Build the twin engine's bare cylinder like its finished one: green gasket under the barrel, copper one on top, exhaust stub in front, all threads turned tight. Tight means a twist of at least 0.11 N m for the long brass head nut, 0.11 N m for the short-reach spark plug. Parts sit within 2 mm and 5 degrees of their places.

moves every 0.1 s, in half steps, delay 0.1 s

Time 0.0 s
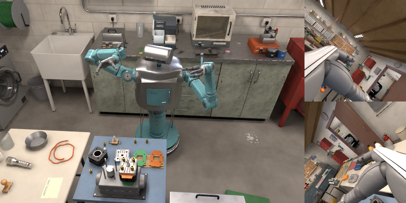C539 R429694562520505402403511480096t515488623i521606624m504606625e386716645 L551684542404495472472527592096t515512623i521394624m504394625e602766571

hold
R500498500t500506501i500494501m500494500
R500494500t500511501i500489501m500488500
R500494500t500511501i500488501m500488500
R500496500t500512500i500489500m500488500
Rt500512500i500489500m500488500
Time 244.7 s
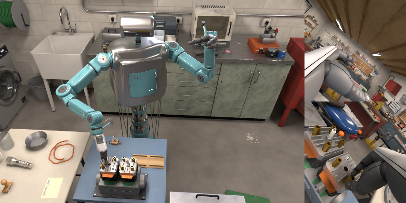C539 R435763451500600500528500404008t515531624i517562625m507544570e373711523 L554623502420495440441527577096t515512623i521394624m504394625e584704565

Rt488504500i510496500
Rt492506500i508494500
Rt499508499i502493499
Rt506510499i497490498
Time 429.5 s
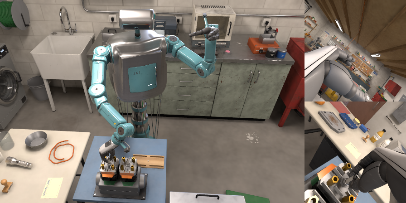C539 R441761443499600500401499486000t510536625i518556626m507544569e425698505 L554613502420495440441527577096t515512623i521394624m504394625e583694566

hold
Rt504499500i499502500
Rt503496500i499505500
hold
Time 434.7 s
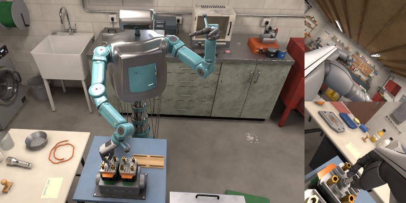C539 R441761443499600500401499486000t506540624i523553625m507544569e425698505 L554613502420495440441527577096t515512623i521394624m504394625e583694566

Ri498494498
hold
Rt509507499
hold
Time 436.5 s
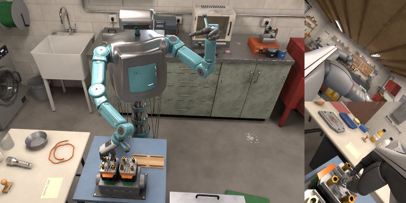C539 R441761443499600500401499486006t511532624i519561626m507544570e425698505 L554613502420495440441527577096t515512623i521394624m504394625e583694566

Rt503498500i496502500
Rt501496500i498504500
Ri500503500
Ri500502500
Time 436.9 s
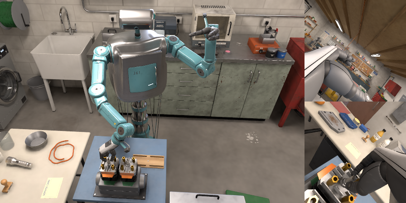C539 R441761443499600500401499486010t515529624i515564625m506543574e425698505 L554613502420495440441527577096t515512623i521394624m504394625e583694566

R500502500
R500510500
R502520500500500498500
R502524500
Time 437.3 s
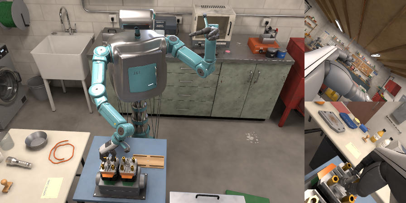C539 R441763443499600500401499486012t515528624i515565625m506543574e426699506 L554613502420495440441527577096t515512623i521394624m504394625e583694566

R500520500
R500512500
hold
hold
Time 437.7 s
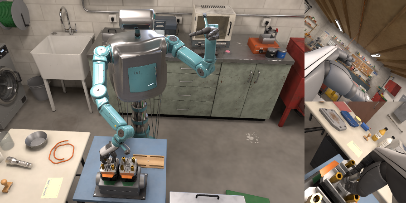C539 R441766444500600500401500486011t515529624i516566626m506543574e427701506 L554613503420495440441527576096t515512623i521394624m504394625e583694566

hold
Rt500502500i499497500
Rt500504500i500495500
Rt500504500i500494500
Rt500504500i500494500
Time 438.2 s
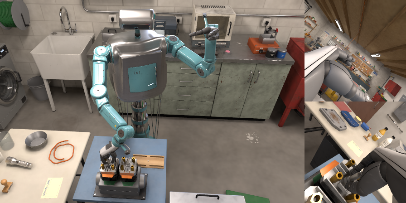C539 R441766444500600500401500486007t515532624i515563626m506543574e427701506 L554613502420495440441527576096t515512623i521394624m504394625e583694566

Rt500499500i500498499
Rt501505498i501493497m500500499
Rt501511497i502488496m500500497
hold
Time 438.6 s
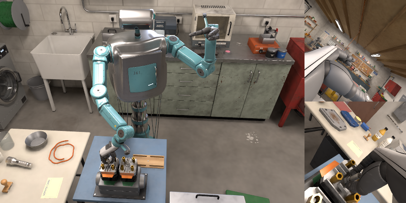C539 R441766443500600500401500486004t515533624i516560625m506544572e427701506 L554613502420495440441527577096t515512623i521394624m504394625e583694566

Rt501512496i502488496m500500497
Rt501510497i502490497m500500497
Ri502489496
Rt501512496i502487495m500500497
Rt501513496i502486495m500500497
Rt501514496i502485495m500500497
Rm500500497
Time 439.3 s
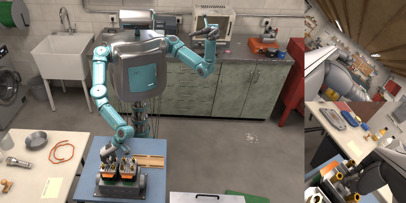C539 R441766444500600500401500486004t515534624i516560625m506544567e427701506 L554613502420495440441527577096t515512623i521394624m504394625e583694566

Rm500500497
hold
Rm500501498
Rt501509497i502490497m500501498
Rt501505498i501494498
hold
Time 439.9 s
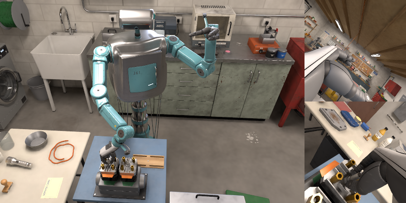C539 R441766443500600500401500486005t515533624i516561625m506545563e427701506 L554613502420495440441527577096t515512623i521394624m504394625e583694566

Ri501493498
Rm500500501
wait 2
Rt501508497i501492497
Rt500496500i500504500m500500502
Rt498495500i501505500
Rt494497500i506503500m500500503
Rt490501500i510499500
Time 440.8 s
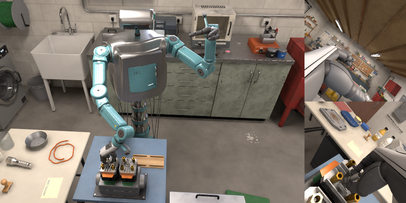C539 R441766443500600500401500486010t514530623i517564625m506545565e427701506 L554613502420495440441527576096t515512623i521394624m504394625e583694566

Rt488505500i511495500m500500502
Rt492507500i507494500
R498502498500498500500t499509500i501491499m500500501
Rt508514498i496487497m500500501
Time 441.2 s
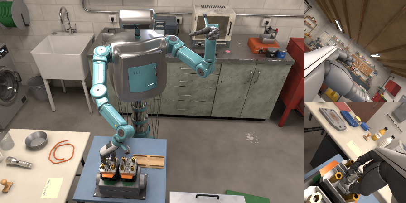C539 R441765444501600500401501486004t502534624i528559625m506545567e427700506 L554613503420495440441527576096t515512623i521394624m504394625e583694566

Rt512516497i493485495
Rt513509498i495490496m500500501
hold
Rt510507498i497494497
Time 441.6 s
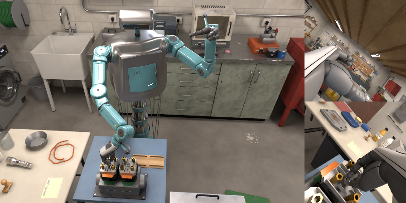C539 R441765443500600500401500485000t508541623i524552624m506545568e427700506 L554613502420495440441527577096t515512623i521394624m504394625e583694566

Rt510508497i496493496m500500501
Rt510509496i496492496
Rt510511495i497490495
R498510504t509512494i498489495
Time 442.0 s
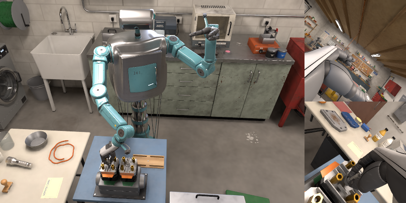C539 R441765443500600499401500485000t512538624i520555625m506545569e427700506 L555613502420495440441527577096t515512623i521394624m504394625e583694566

Rt508513494
hold
Rt500495501i497505501
Rt497491501i497509501
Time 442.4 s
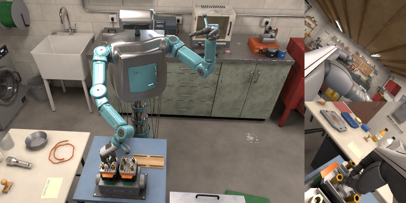C539 R441765443500600499401500485000t520539622i518556624m506545568e427700506 L554613502420495440441527577096t515512623i521394624m504394625e583694566

Rt496490501
Rt494494500i502505500
Rt490499500i508500500
Rt487504500i512496500
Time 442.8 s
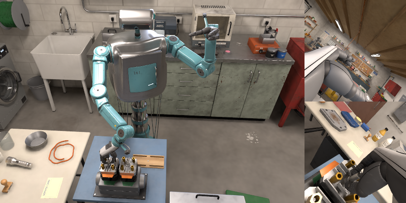C539 R441766444500600500401500485011t514529623i517564625m506545568e427701506 L554613502420495440441527577096t515512623i521394624m504394625e583694566

Rt489507500i511494500
Rt496509500i504493500
Rt504513499i498489498
Rt511516497i493485495
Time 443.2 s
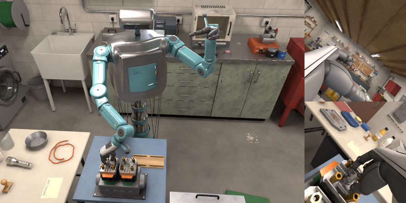C539 R441765443501600500401501485002t503535624i528557625m506545569e427700506 L555613503420495440441527576096t515512623i521394624m504394625e583694566

Rt514511498i494488496
Ri496492497
hold
Rt510508497i497493496
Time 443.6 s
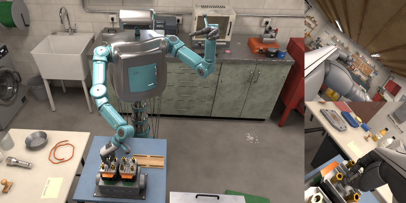C539 R441765443500600499401500485000t509540624i523552625m506545569e427700506 L555613502420495440441527576096t515512623i521394624m504394625e583694566

Rt510509496i496492496
Rt510511495i496491495
Rt510512495m500500501
Rt509513494i498488495
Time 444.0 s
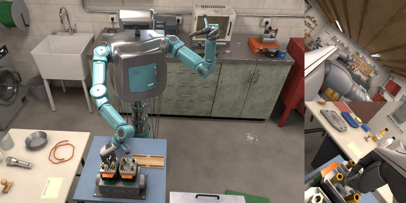C539 R441765443500600499401500485000t512537623i520556625m506545569e427700506 L555613502420495440441527576096t515512623i521394624m504394625e583694566

hold
Rt500495500i497505501
Rt496490502i498508501
Rt496488502i498510501
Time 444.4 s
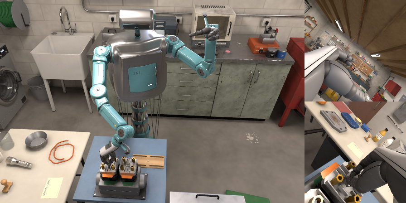C539 R441765443500600499401500485000t520538622i517557625m506545568e426700506 L554613502420495440441527577096t515512623i521394624m504394625e583694566

Rt495493501i500506501
Rt492498500i506502500
Rt488503500i511498500
Rt487505500i511494500
